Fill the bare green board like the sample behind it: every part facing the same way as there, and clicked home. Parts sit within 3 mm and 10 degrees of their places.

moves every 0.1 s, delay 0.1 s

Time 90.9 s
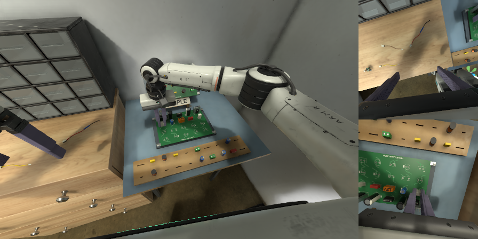C549 R477613341500600500403500474022e546542311 L401577283500600500599500514128e361534225 E492549

hold
hold
R500500500
R500493500
R500484497
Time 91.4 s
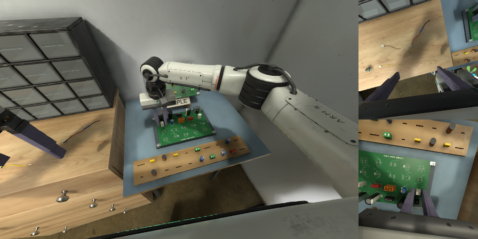C549 R477612341500600500403500474024e546541311 L401577283500600500599500514128e361535225 E492549

R499480485
R497482471500500499505
R494490457
R493501448
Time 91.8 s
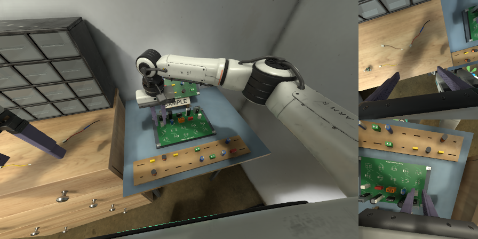C549 R475605332500600501403500474024e548537312 L401577283500600500599500514128e361535225 E492549

R493508446
R493511446
R493513450
R495513458
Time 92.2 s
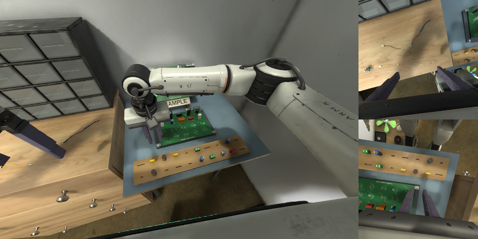C549 R472608309500600501403501474029e547540312 L401577283500600500599500514128e361535225 E492549

R496511470
R497508481
R499504492
R500501498
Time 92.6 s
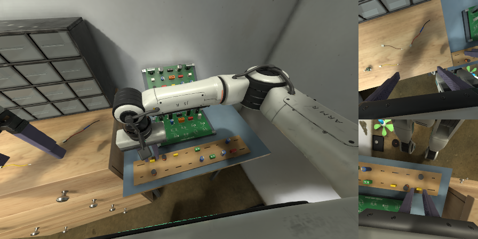C549 R471612297501600501403501474029e544542311 L401577283500600500599500514128e361535225 E492549

hold
hold
R500505500
R499509500
R499510500
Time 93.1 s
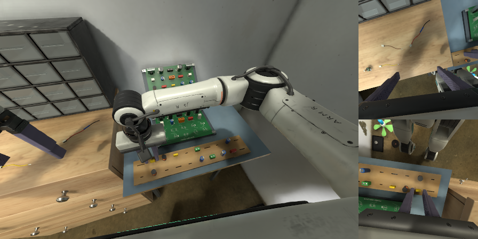C549 R471614297501600500403501474029e544543311 L401577283500600500599500514128e361535225 E492549

R500508500500499500471
R500505500
R500502500
R500501500
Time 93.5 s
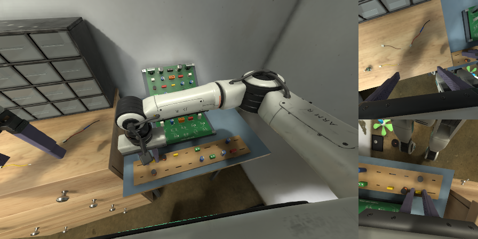C549 R471616297501600500404501473018e544544311 L401577283500600500599500514128e361535225 E492549

hold
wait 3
R500494500
R501486501
R508479510
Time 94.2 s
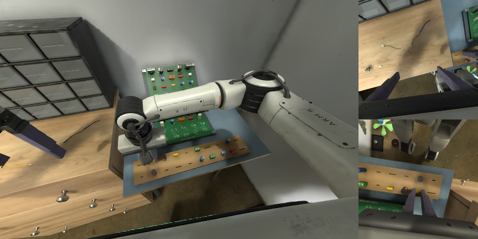C549 R471615297500600500404500473018e545543311 L401577283500600500599500514128e361535225 E492549

R516478520
R523485531
R529494537
R532499541500501500500
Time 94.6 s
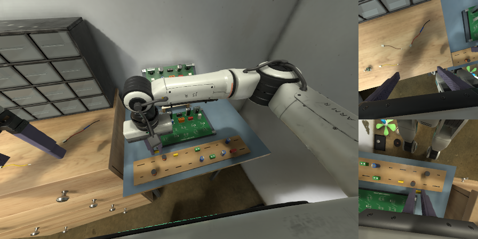C549 R479607308500600500404500473018e555539313 L401577283500600500599500514128e361535225 E492549

R532502542
R532504541
R531506540
R528507536
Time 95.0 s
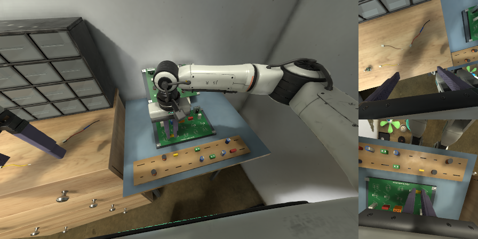C549 R493608326500600500403500474018e568540312 L401577283500600500599500514128e361535225 E492549

R524507531
R516506522
R510506513
R505504506
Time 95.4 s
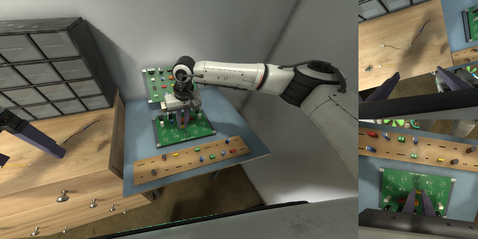C549 R501611337500600500404500474018e572541311 L401577283500600500599500514128e361535225 E492549

hold
hold
hold
R499501500
R499502500
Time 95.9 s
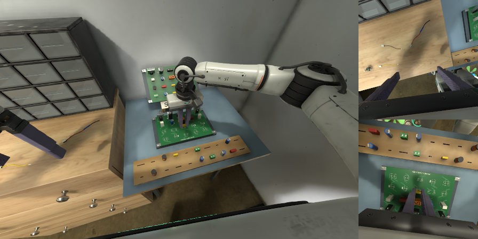C549 R502612338500600500403500474018e572541311 L401577283500600500599500514128e361535225 E492549

R499504500
R500505500
R500504500
hold
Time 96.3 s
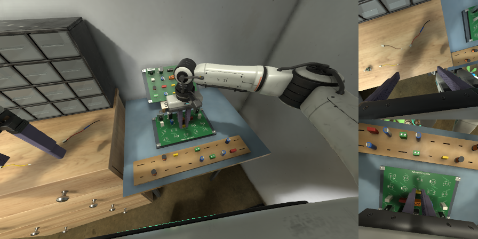C549 R502613338500600500403500474018e572542311 L401577283500600500599500514128e361535225 E492549

hold
R500506500
R500511500
R500512500
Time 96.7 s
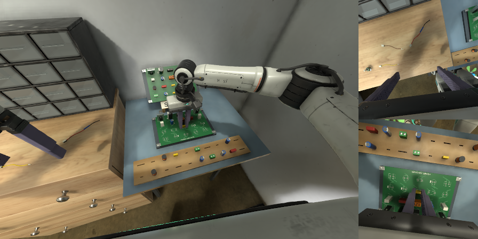C549 R502614339500600501403500474018e572542312 L401577283500600500599500514128e361535226 E492549

hold
R500507500
R500502500
hold
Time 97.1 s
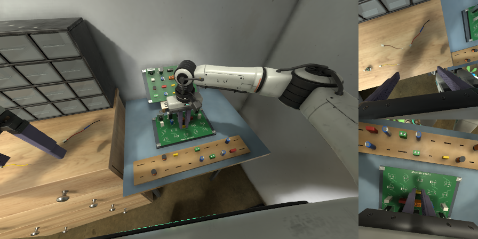C549 R502614338500600500403500474018e572542311 L401577283500600500599500514128e361535225 E492549

R499501500
hold
hold
R499499500
R499497500
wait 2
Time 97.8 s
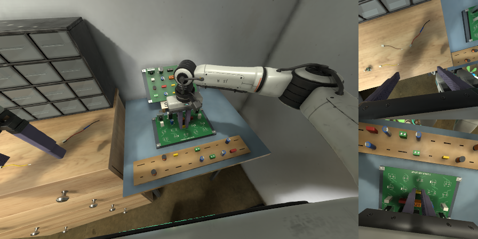C549 R502614338500600500403500474018e572542311 L401577283500600500599500514128e361534225 E492549

R499497500500500500510
hold
hold
hold
hold
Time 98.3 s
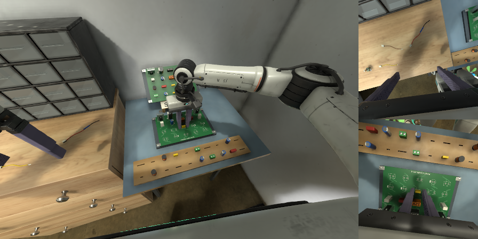C549 R502613338500600501404500474028e572541311 L401577283500600500599500514128e361535225 E492549

R501501500
R501500500
R503494499
R506487497
R516484493
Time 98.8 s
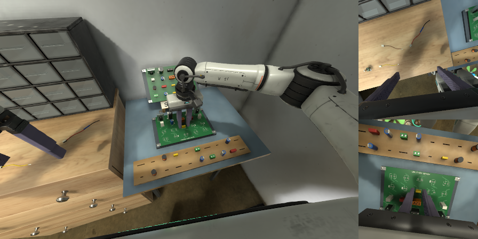C549 R503610338500600500403500474028e573540311 L401577283500600500599500514128e361535225 E492549

R528485489
R538488486
R544493483
R546499481
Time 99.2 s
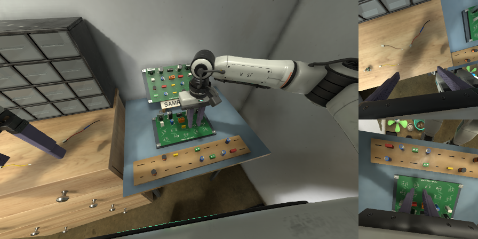C549 R519605332500600501403500474028e589538306 L401577283500600500599500514128e361535225 E492549

R547502481
R547505481
R545507482
R540508484
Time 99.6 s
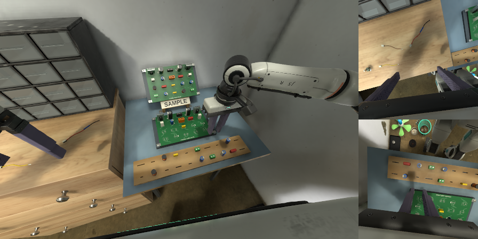C549 R539607324500600501403500474028e608538294 L401577283500600500599500514128e361535225 E492549

R534508486
R524507490
R514505495
R506503498
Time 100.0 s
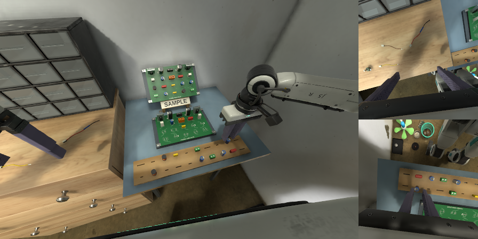C549 R550609320500600501404500474028e617539285 L401577283500600500599500514128e361535225 E492549

hold
hold
hold
R500507500
R500513500
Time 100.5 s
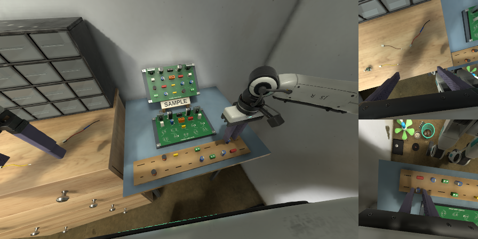C549 R550610319500600500403500474028e617540285 L401577283500600500599500514128e361535225 E492549

R501515500
R500513500500500500472
R500509500
R500504500
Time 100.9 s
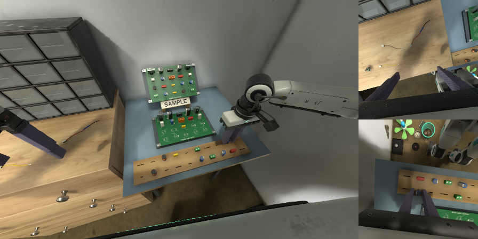C549 R550616319501600500403501474028e617542285 L401577283500600500599500514128e361535225 E492549

hold
hold
hold
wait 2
R500494500
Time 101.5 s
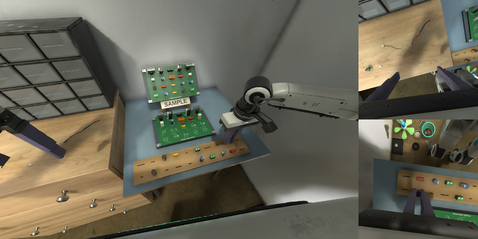C549 R550617319501600500403501474015e617542285 L401577283500600500599500514128e361535225 E492549

R499487501
R493482507
R485483515
R476488525
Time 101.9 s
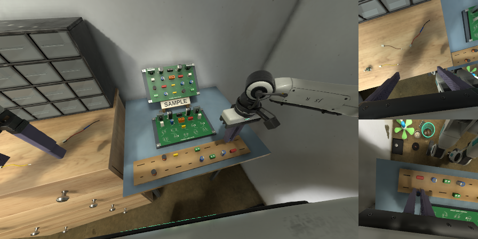C549 R548611321500600500403500474015e614540289 L401577283500600500599500514128e361535225 E492549

R470495531e470497528
R467501533e466497528
R468503533
R472505530
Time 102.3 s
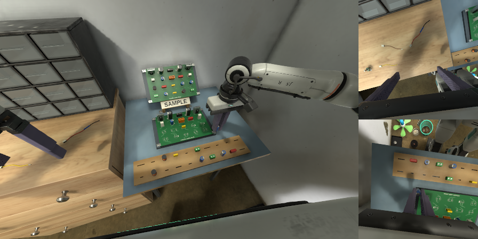C549 R535609335501600499403501474015e599539301 L401577283500600500599500514128e361535225 E492549

R476506525
R484506517
R491505510
R496503505
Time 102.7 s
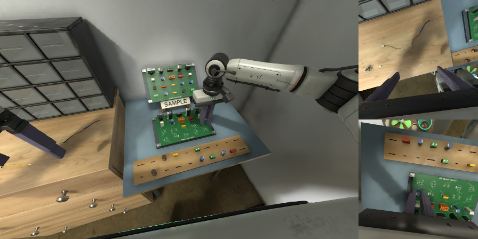C549 R526611344501600500403501474015e590541305 L401577283500600500599500514128e361535225 E492549

hold
hold
hold
R500501499
R500503499
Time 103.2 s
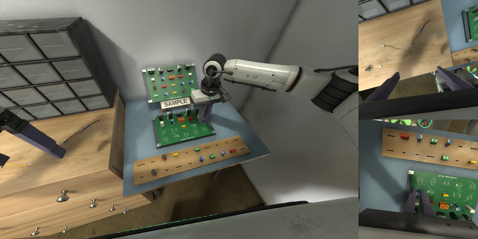C549 R526612345500600500403501474015e589541306 L401577283500600500599500514128e361535225 E492549

R500505499
R500506500
hold
hold
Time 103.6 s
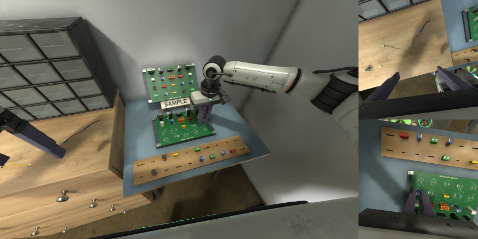C549 R526614344501600500403501474015e589542306 L401577283500600500599500514128e361535225 E492549

hold
R500507500
R500512500
R500513499
R500511499
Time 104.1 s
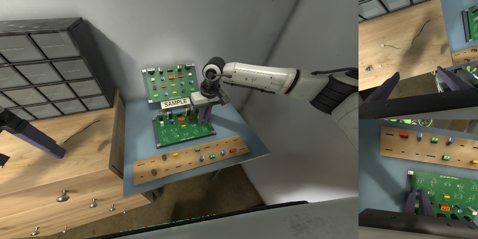C549 R525614345500600501403501474015e589542306 L401577284500600500599500514128e361535226 E492549

R500505499
R500499499
R500497499
hold
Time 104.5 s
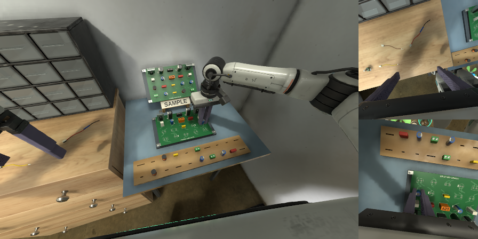C549 R526614344500600500403500474015e589542305 L401577283500600500599500514128e361534225 E492549

hold
hold
R500497499500500500511
hold
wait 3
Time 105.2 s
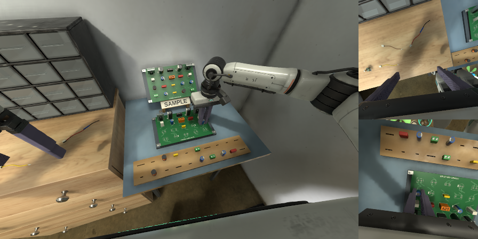C549 R526614344500600500403500474025e590542305 L401577283500600500599500514128e361534225 E492549

hold
R500499501
R500492500
R501484497
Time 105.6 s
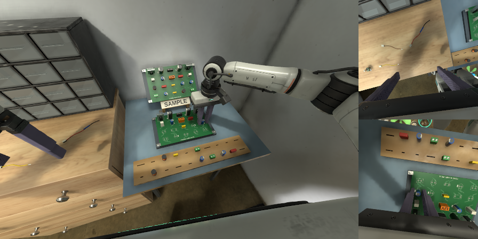C549 R526613344500600500403500474026e590541305 L401577283500600500599500514128e361535225 E492549

R506478486
R511476473
R517482461
R520492453
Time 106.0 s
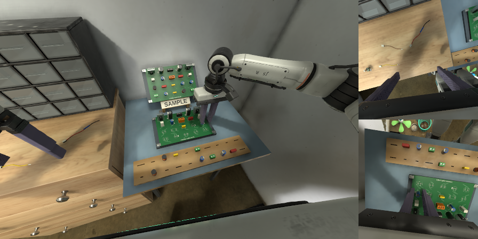C549 R529603336500600501403500474026e598537301 L401577283500600500599500514128e361535225 E492549

R521501450
R521507450
R519511454
R516514461e522503480
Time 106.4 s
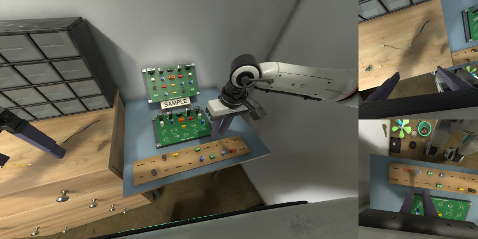C549 R538604315500600501403500474026e611539291 L401577283500600500599500514128e361535225 E492549

R511514474e513501487
R506512486
R502507494
hold
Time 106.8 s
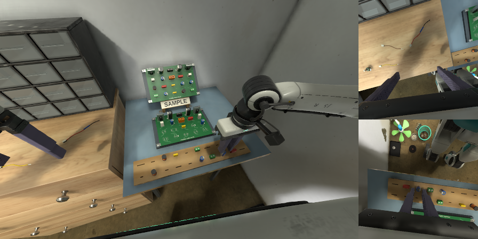C549 R542609305500600501403500474026e615539287 L401577283500600500599500514128e361535225 E492549

hold
hold
R500507501
R500514501
R500515500
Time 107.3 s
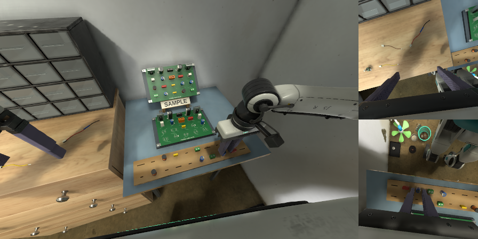C549 R542612305500600500403500474026e615541288 L401577283500600500599500514128e361535225 E492549

R500513500500500500475
R500509500
hold
hold
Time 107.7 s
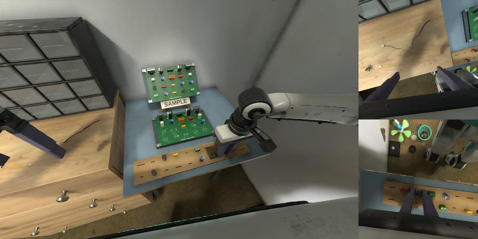C549 R542617305501600500403501474026e614542288 L401577283500600500599500514128e361535225 E492549

hold
hold
R500500500
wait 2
R500497500
R500493500500503500500
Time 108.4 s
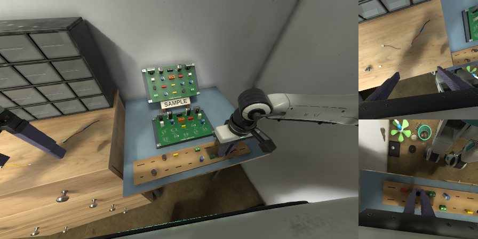C549 R542616305500600500403500474015e614542288 L401577283500600500599500514128e361535225 E492549

R498490503500521500500
R494489508500541500500
R489491514500550500500
R486493518500552500500
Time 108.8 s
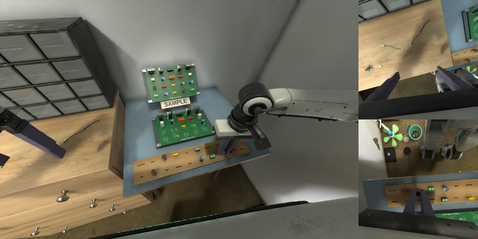C549 R540612308500600500401500515015e612542290 L401577283500600500599500514128e361535225 E492549

R483495522500552501500e484498515
R481497524500551501500e481499516
R480498526501551500500e478501517
R480499525501552500500e478500516
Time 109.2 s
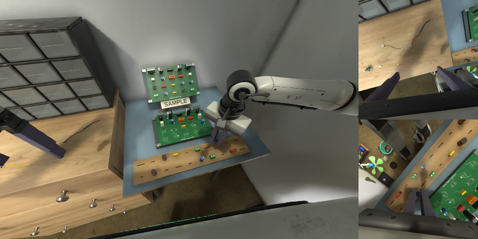C549 R532610317500600499440501580015e603542298 L401577283500600500599500514128e361535225 E492549

R481499525501552500500
R481499526501551500500
R481500526501551500500
R481501525501552501500
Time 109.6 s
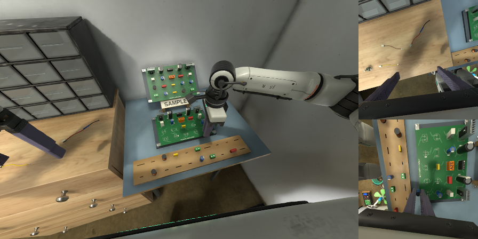C549 R524609329501600499515500599015e593542304 L401576283500600500599500514128e361534225 E492549

R482502522501552501500
R484502519501552500500
R487502516501551500500
R490502513501548500500
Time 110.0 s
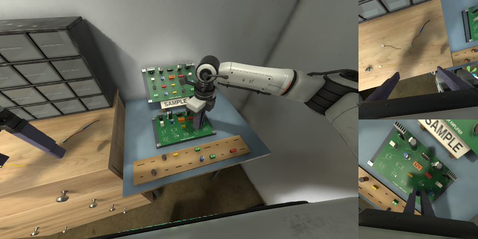C549 R516610338500600500581500559015e584544307 L401576283500600500599500514128e361534225 E492549

R494502509500530500500
R497502505500510500500
R498502502
hold
